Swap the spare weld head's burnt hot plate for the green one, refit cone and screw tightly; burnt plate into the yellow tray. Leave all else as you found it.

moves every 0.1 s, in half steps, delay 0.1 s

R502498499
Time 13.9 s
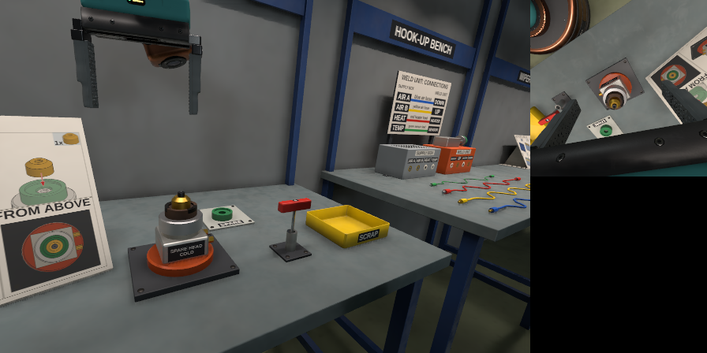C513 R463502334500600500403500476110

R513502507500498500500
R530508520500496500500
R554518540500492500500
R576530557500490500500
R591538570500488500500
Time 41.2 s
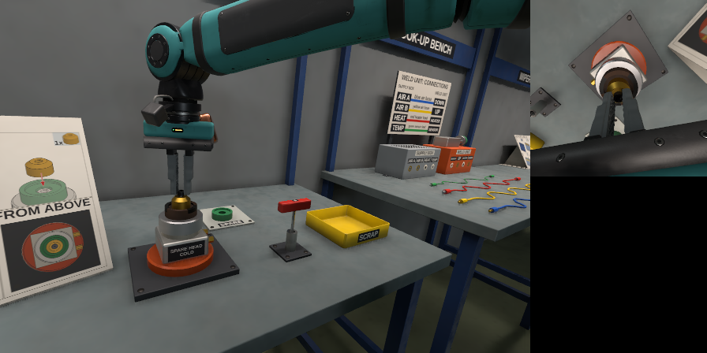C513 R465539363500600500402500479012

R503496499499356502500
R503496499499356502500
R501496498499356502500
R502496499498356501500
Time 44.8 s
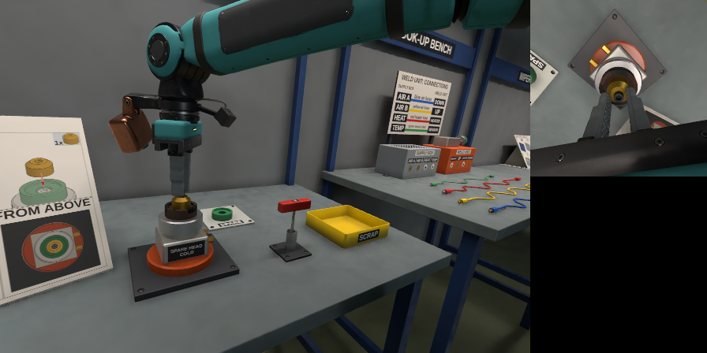C513 R465539363500600499488499401022

R502496498502644500500
R502496499500644500500
R502496499500644500500
R503496500500644500500
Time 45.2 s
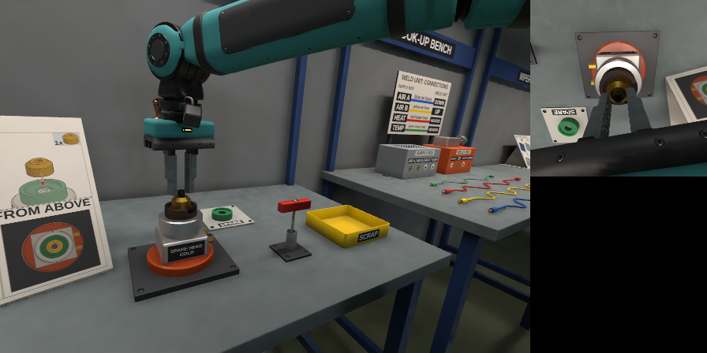C513 R465539363500600500419500441022

R503498499501644498500
R503498499501644498500
R502498498500644500500
R502498498500644500500
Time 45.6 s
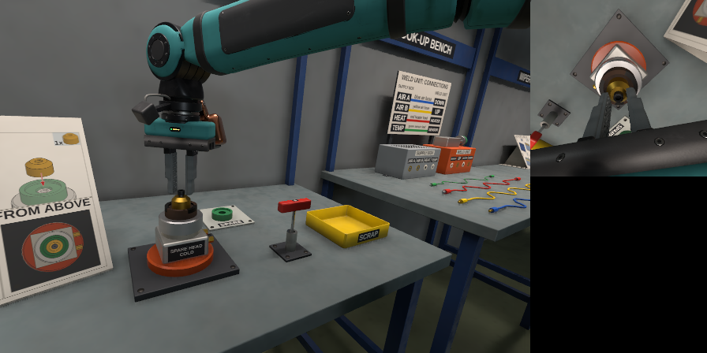C513 R465539363500600500402500519022

R503496497500644500500
R502496499500644500500
R502496499502642499500
R501498498500614500500
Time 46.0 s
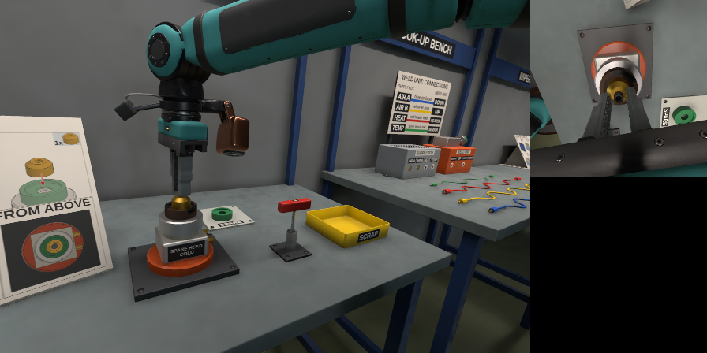C513 R465539363500600500446500584022

R503498499500570500486
R502498499500502500500
R502496498500436500500
R502496498500388500500
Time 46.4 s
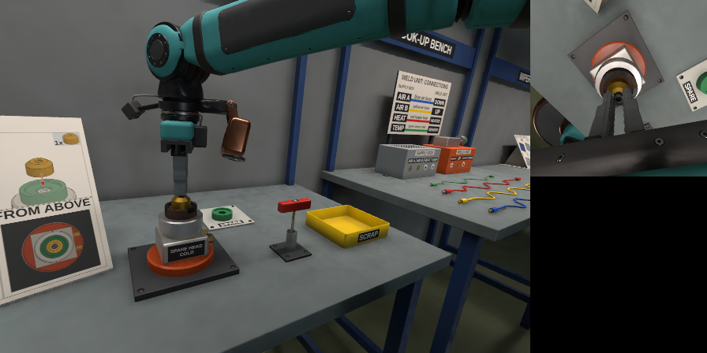C513 R465539363500600501478499598012

R502496499500364500500
R503496499500358500500
R503496500500356500500
R502496499500356500500
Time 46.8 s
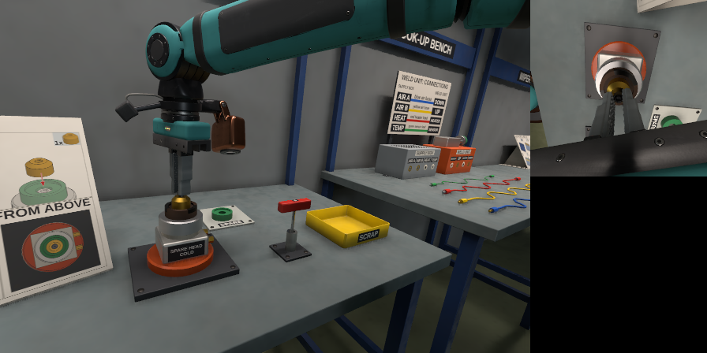C513 R465539363500600500418500557012

R502496499501356502500
R502496499501356502500
R502496500500356502500
R502496498500356502500
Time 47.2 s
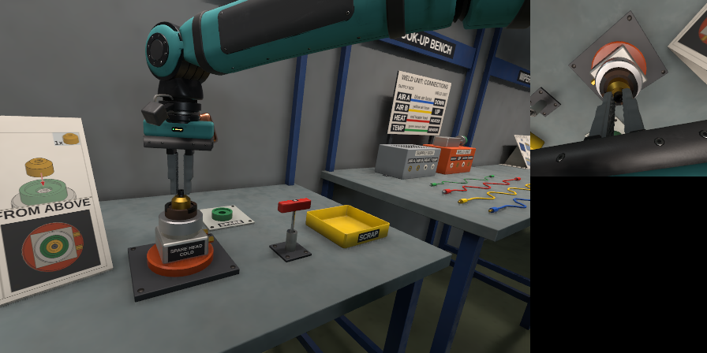C513 R465539363500600500402500479012

R503496499499356502500
R501496498499356502500
R501496498499356502500
R502496499498356501500
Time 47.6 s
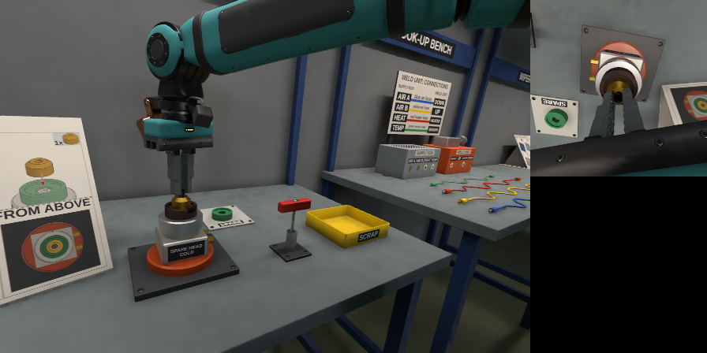C513 R465539363500600500448500414012

R502496499499356503500
R502496500500356502500
R502496498500356502500
R502496498500356500500
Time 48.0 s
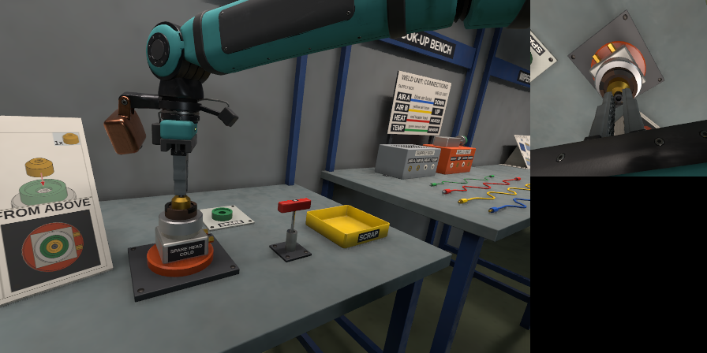C513 R465539363500600500527500404012

R503496499500356500500
R503496499498356499500
R501496499500356500500
R502496499500358500500
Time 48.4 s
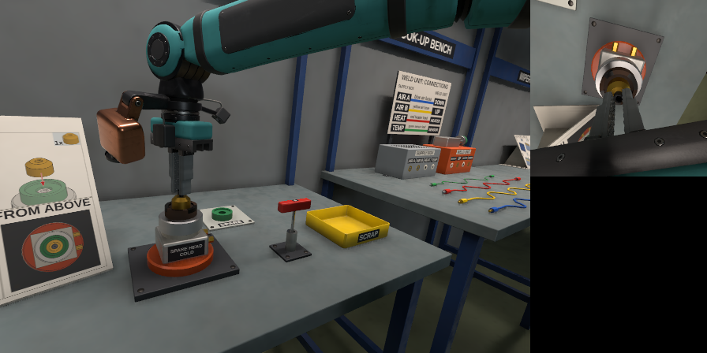C513 R465539363500600500589500454012

R502496499500358500500
R502496500500356500500
R502496500500356500500
R502496498500368500500
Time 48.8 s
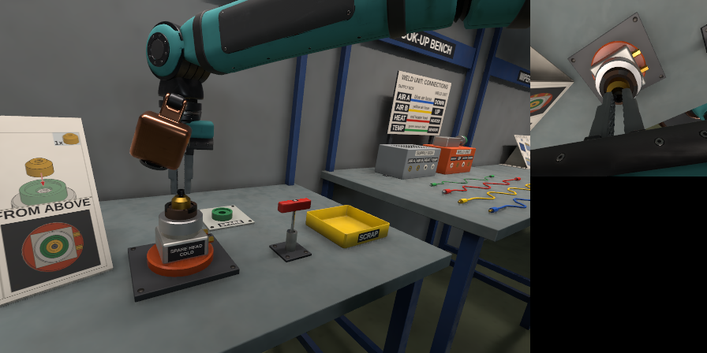C513 R465539363500600500595500533012

R503496499500410500500
hold
hold
hold
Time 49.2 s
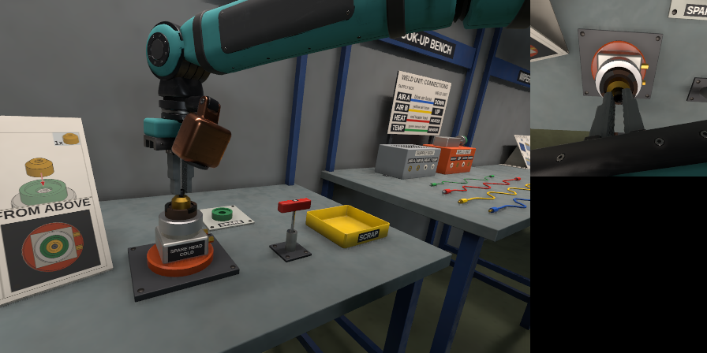C513 R465539363500600500568500573012

hold
R501496499500544500510
R501496499501590499500
R501498499501628499500
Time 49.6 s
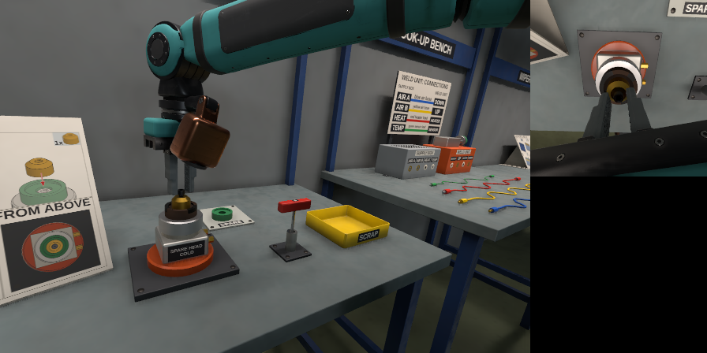C513 R465539363500600500575500566022

R501498498500640500500
R503498499500644500500
R502498499500644500500
R504498498500644500500
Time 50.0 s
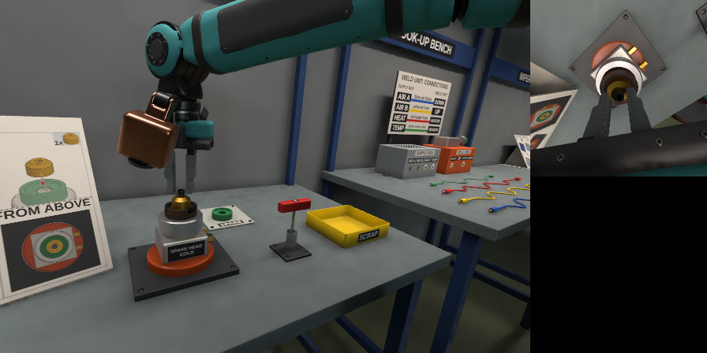C513 R465539363501600500600499494022

R504498497500644500500
R504496499501644502500
R502496499501644502500
R501496499501644501500
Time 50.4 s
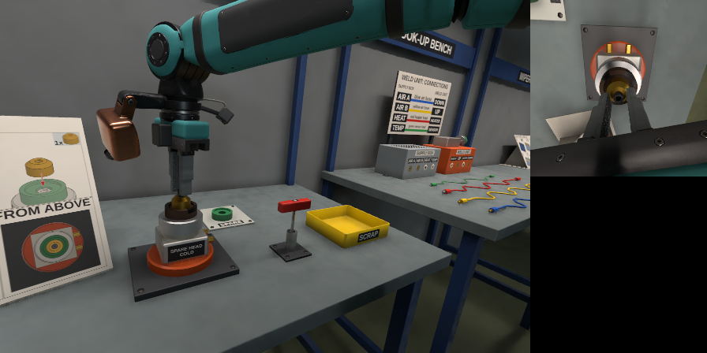C513 R465539363500600499564499423022

R501498498500644500500
R503498499500644500500
R502498498500644498500
R502496498502644500500
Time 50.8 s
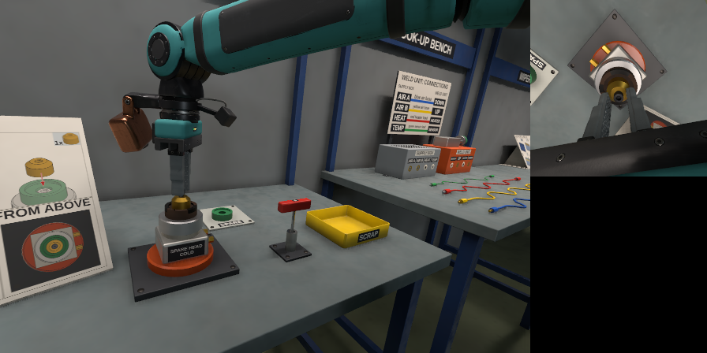C513 R465539363500600499488499401022

R502496498502644500500
R502496499502644499500
R502498499500644500500
R503498500500644500500
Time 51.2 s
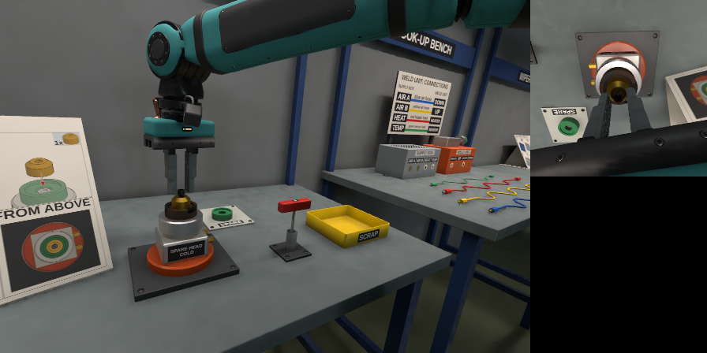C513 R465539363500600500419500441022

R503498499500644500500
R503496499501644498500
R502496498500644498500
R502498498500644500500
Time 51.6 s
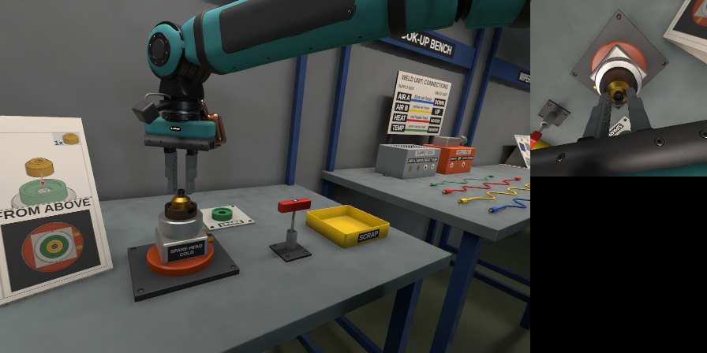C513 R465539363500600500402500518022

R501498498500644500500
R504498498500644500500
R502496499502642499500
R503496500501616498500
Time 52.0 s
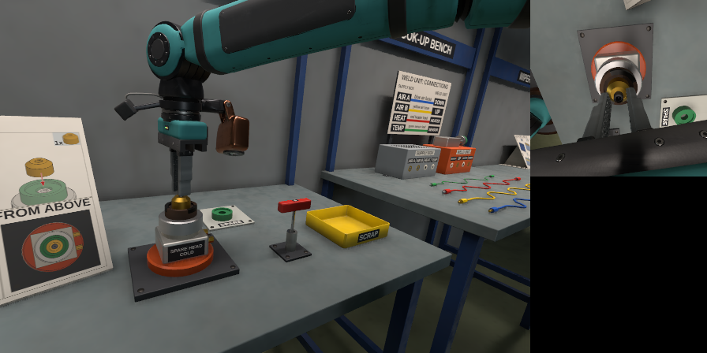C513 R465539363500600500446500584022

R501496498500570500486
R502498499500502500500
R502498498500436500500
R502498498500388500500
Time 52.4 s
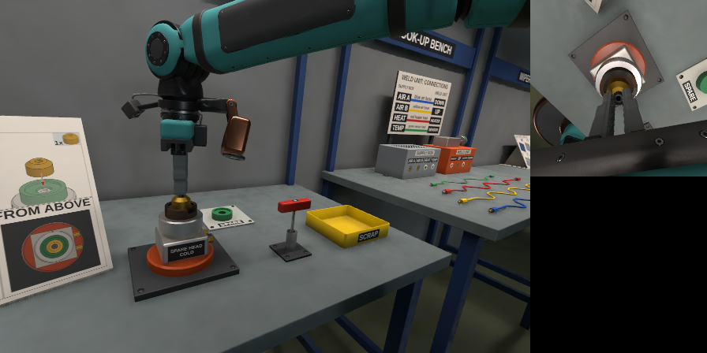C513 R465539363500600500478500598012

R502498499500364500500
R503496499500358500492
R503496500500356500500
R502496499500356500500
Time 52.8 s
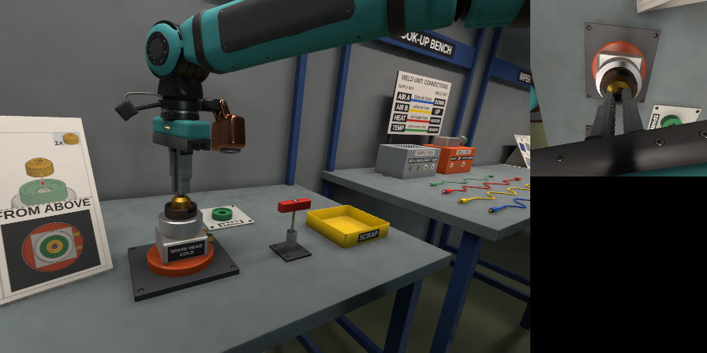C513 R465539363500600500418500557011

R502496499500356500504
R502496499501356502500
R502496500500356502500
R502496500500356502500
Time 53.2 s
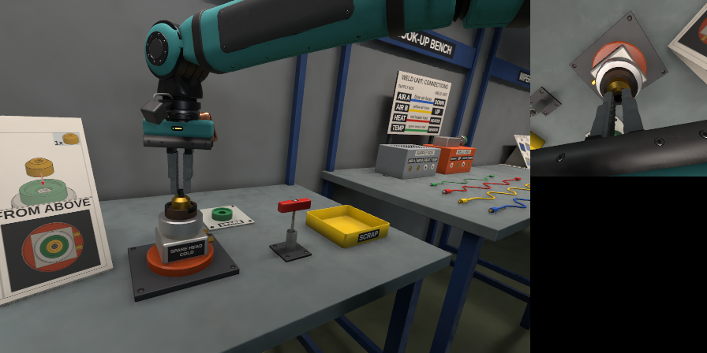C513 R465539363501600500402501479011

R503494499499356502500
R501494498499356502500
R501494498499356502500
R502494499498356501500
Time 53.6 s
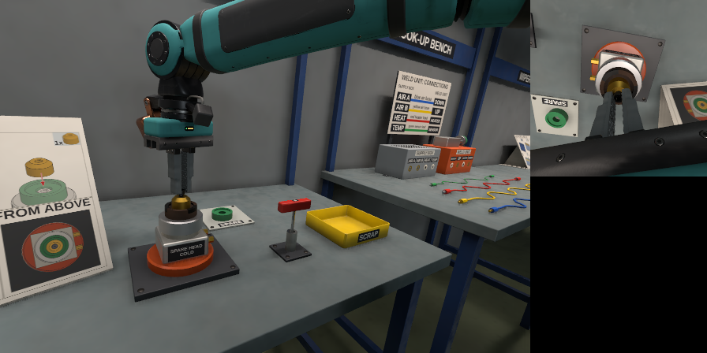C513 R465539363500600500448500414011

R502494499498356501500
R502494500499356502500
R502494498500356502500
R502494498500356502500
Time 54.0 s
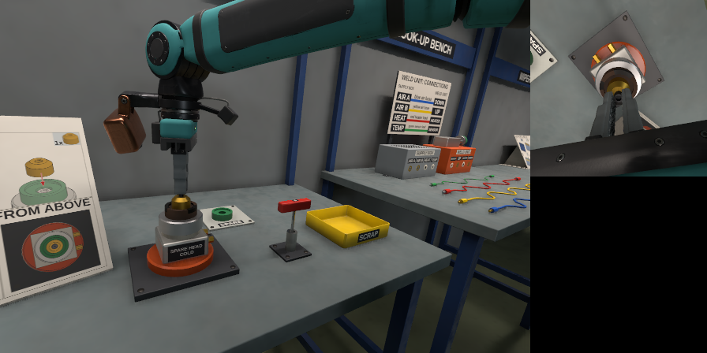C513 R465539363500600500527500404011

R501492498500356500500
R501492498500356500500
R501492499500356500500
R502492499498356501500
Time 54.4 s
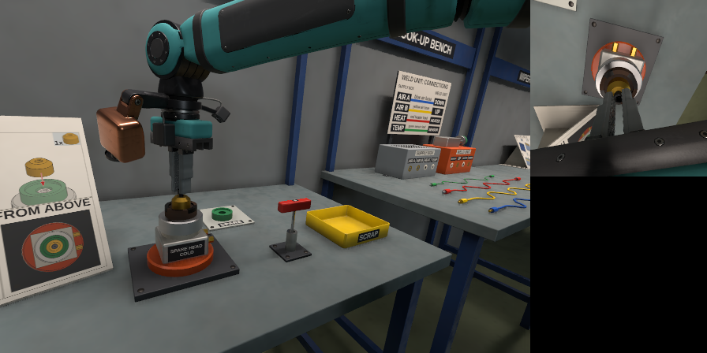C513 R465538363500600500589500454011

R502494499500358500500
R502498500500358498500
R502498498500356498500
R502496498500370500500
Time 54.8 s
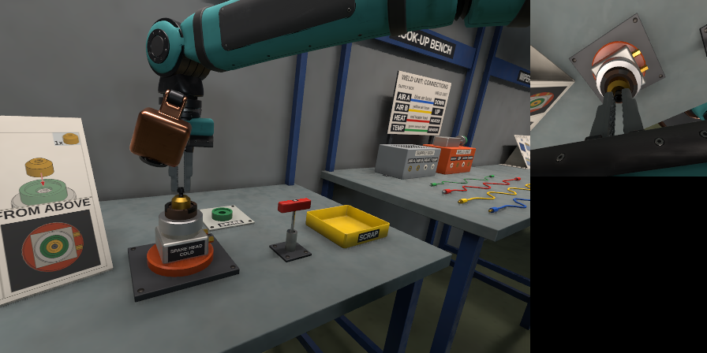C513 R465538363500600500595500532011

R503496499500410500500
R503496500500454500500
hold
hold
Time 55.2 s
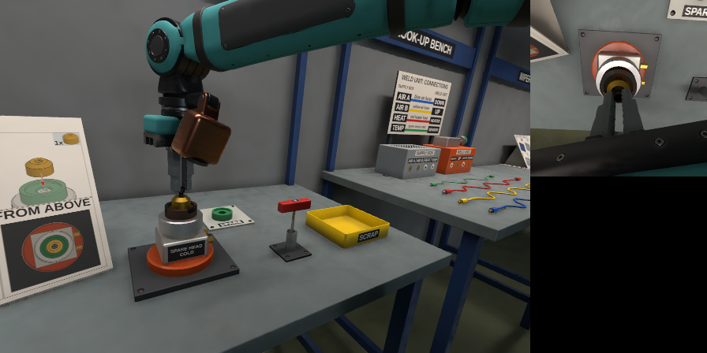C513 R465538363500600500568500573011

R503498497
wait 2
R501500499
R501502499500500500539
R501504499
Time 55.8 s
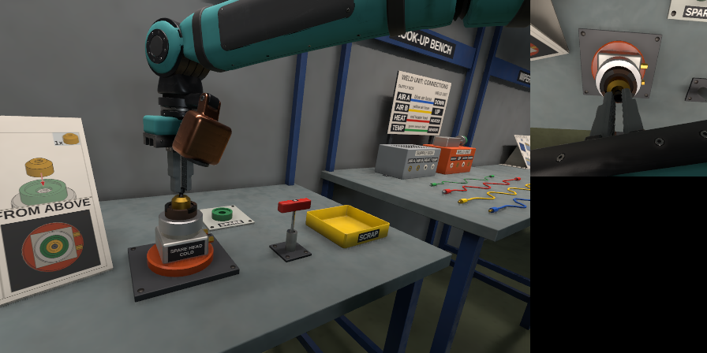C513 R465538363500600500568500574011

hold
hold
hold
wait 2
R504508499
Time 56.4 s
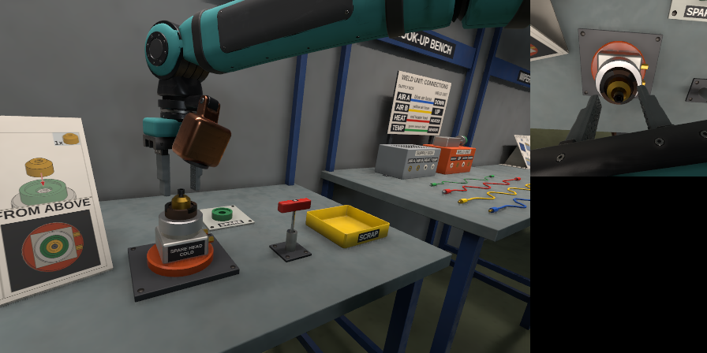C513 R465539363501600500568500574050

R504520499
R501530499
R501528499
R501520499
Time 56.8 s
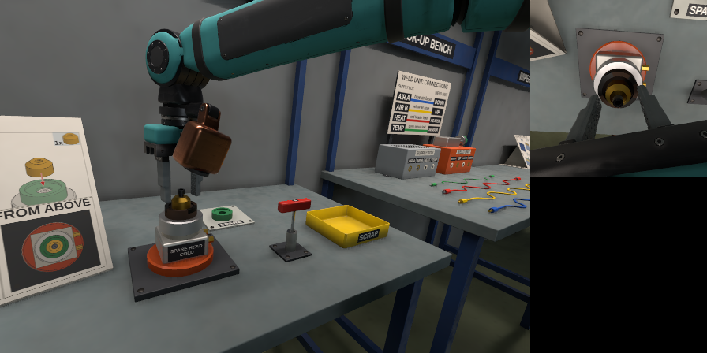C513 R465542363501600500568500574050

hold
hold
hold
hold
R501496499500500500474
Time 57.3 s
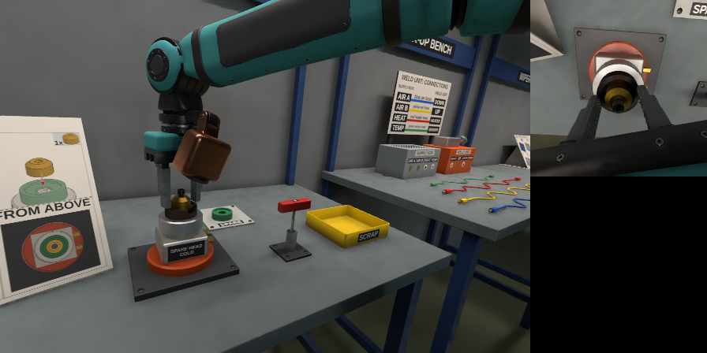C513 R465544363501600500568500574050

hold
hold
hold
R501482499
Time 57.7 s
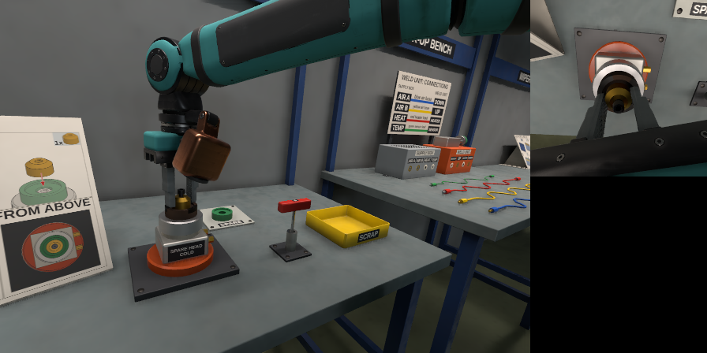C513 R465544363501600500568500574033

R501456499
R500420497
R499388493
R485398475501498501500
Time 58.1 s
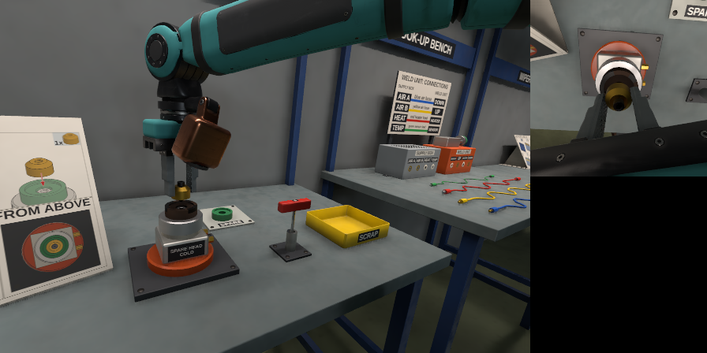C513 R465537363501600500568500574033

R464448446501494501500
R447512421500492500500
R438562410500492500500
R436586409498492501500
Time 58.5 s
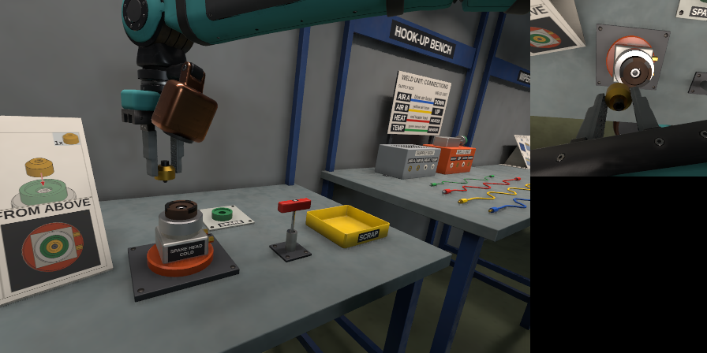C513 R459530355501600501565499576033

R439598410498492501500
R438600411498492501500
R439600410498492501500
R441602414498492501500
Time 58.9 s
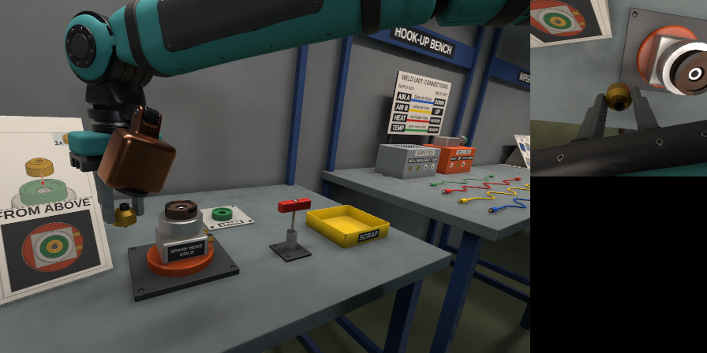C513 R448546340501600500562499578033

R447606420
R458604436500494500500
R474594459
R490578480
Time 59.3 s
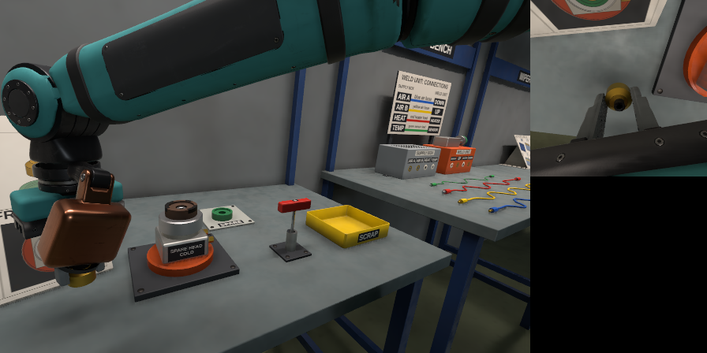C513 R440563328501600500559499581033

R498562494
R502544496
hold
hold
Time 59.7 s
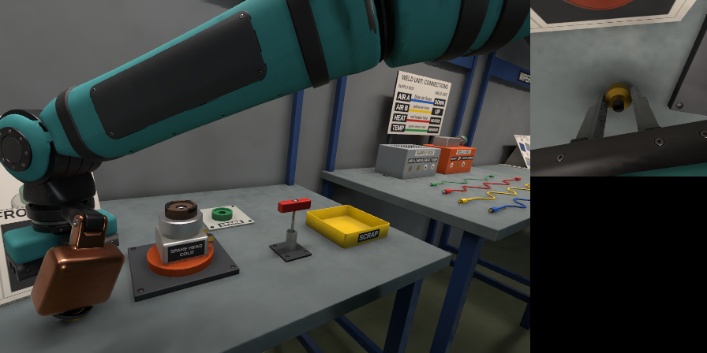C513 R439574327501600500559499581033

hold
R502498499500500500517
hold
hold
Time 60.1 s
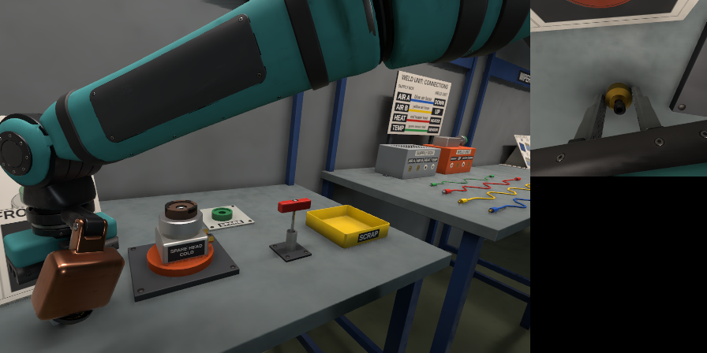C513 R439574327501600500559500581047

hold
R503494500
R503472500
R504442502500500500532
R509404509500502500500
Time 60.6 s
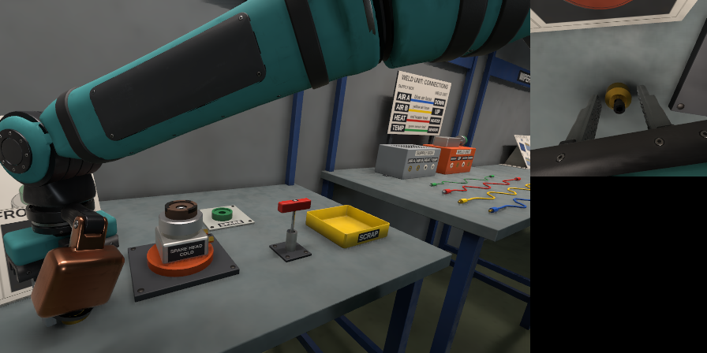C513 R439572327501600500559499581050

R516380518500504500500
R526368533500508500500
R536368545500512500500
R547374559500514500500
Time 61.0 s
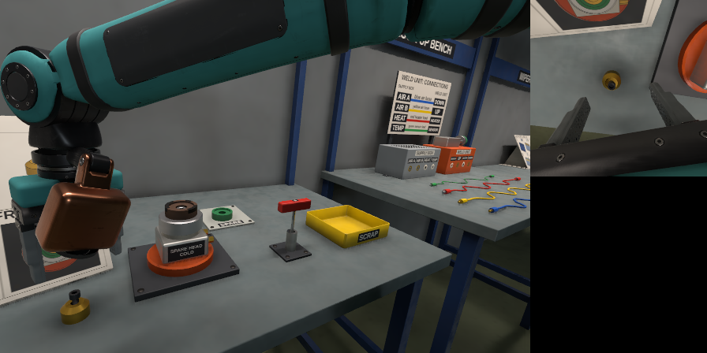C513 R441554330501600500561500579082

R556384571500516500500
R563398583500518500500
R570410590501522502500
R576430599501524501500
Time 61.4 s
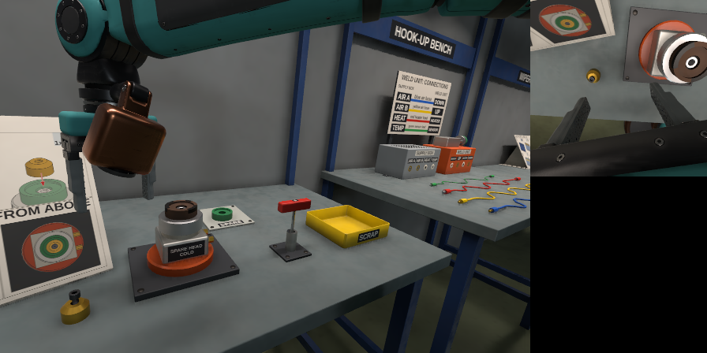C513 R450536342500600499568500574082

R580456604501524499500
R572510595501520499500
R557560577501516499500
R538590548501512498500
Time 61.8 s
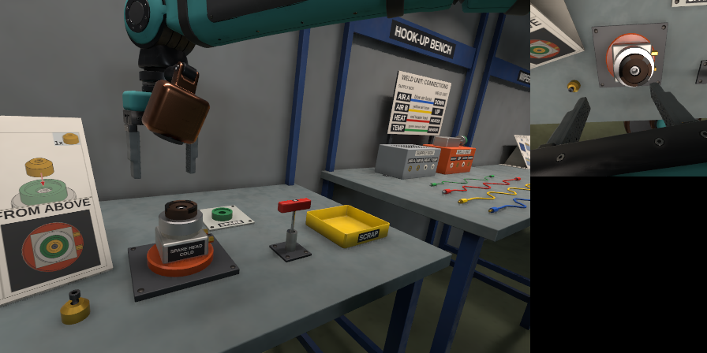C513 R462530358500600499576500564082

R521594525
R511578509
R506560502
R504534498
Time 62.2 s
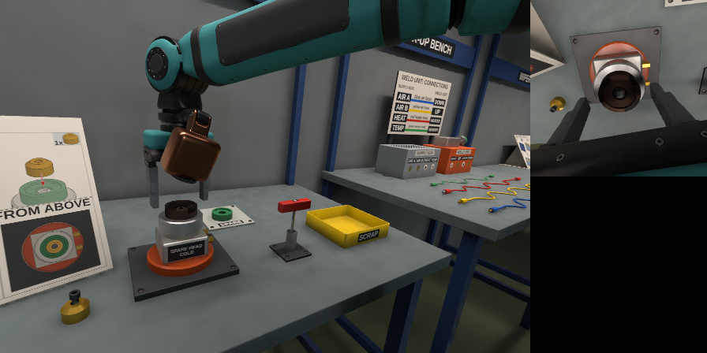C513 R465545363501600500579500561082

hold
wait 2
R503498500
hold
R503498500500500500465
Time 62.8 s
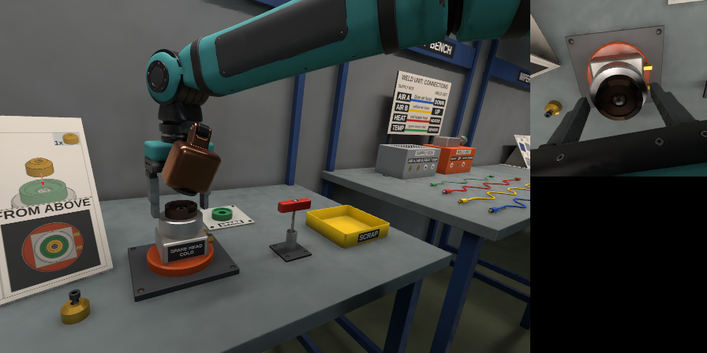C513 R465549363501600500579500561082

hold
hold
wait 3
R501484498
R501460498
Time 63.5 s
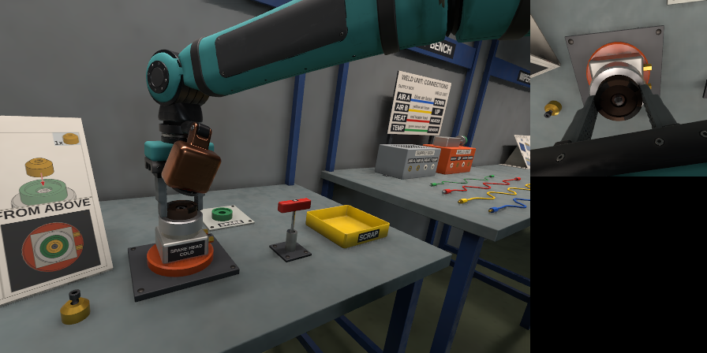C513 R465549363501600500579500561057

R503426500
R507394500
R521376509502504501500
R543376520502510501500
